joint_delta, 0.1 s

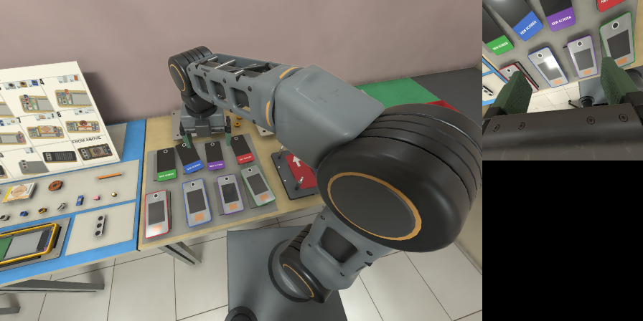R joints -37 0 104 0 76 37, 357 225 175, 0 0 -100, 0 -100 0, 94. Torso joints 385. Base. Head -4 54. Camera 13 161 548, 58 -4 -81, -7 -100 0

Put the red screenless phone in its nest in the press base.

R465504515500482525481 B500500500
